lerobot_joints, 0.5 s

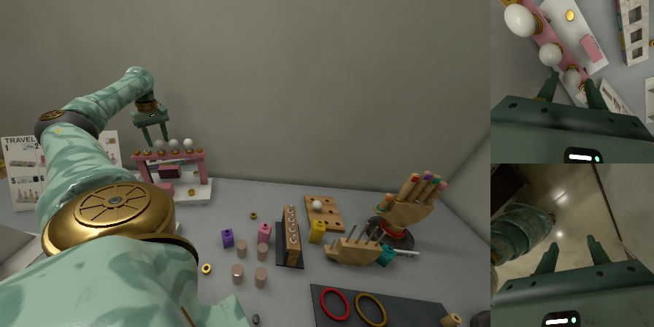R joints 61 89 -60 132 117 -102 44, 331 -377 144, -1 0 -100, 51 -86 0, 54. L joints 87 110 -70 61 133 -125 -83, 162 775 255, 1 0 -100, -98 -21 0, 50. Torso joints 309. Base. Head 58 34. Camera 124 75 564, 44 70 -56, 85 -53 0
{"right_j1.pos": 61.0, "right_j2.pos": 89.2, "right_j3.pos": -60.5, "right_j4.pos": 132.4, "right_j5.pos": 116.5, "right_j6.pos": -102.3, "right_j7.pos": 44.3, "right_grip.pos": 50, "left_j1.pos": 87.3, "left_j2.pos": 110.0, "left_j3.pos": -70.1, "left_j4.pos": 61.1, "left_j5.pos": 132.5, "left_j6.pos": -124.6, "left_j7.pos": -82.8, "left_grip.pos": 46, "t1.pos": 309.3, "forward.pos": 0.0, "left.pos": 0.0, "turn_left.pos": 0.0, "pan.pos": 58.0, "tilt.pos": 34.0}

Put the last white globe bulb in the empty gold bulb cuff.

{"right_j1.pos": 61.0, "right_j2.pos": 89.1, "right_j3.pos": -60.5, "right_j4.pos": 132.4, "right_j5.pos": 116.5, "right_j6.pos": -102.3, "right_j7.pos": 44.4, "right_grip.pos": 50, "left_j1.pos": 78.0, "left_j2.pos": 110.2, "left_j3.pos": -57.4, "left_j4.pos": 70.6, "left_j5.pos": 141.0, "left_j6.pos": -132.4, "left_j7.pos": -66.8, "left_grip.pos": 46, "t1.pos": 309.2, "forward.pos": -0.2, "left.pos": 0.1, "turn_left.pos": 0.0, "pan.pos": 57.8, "tilt.pos": 34.1}
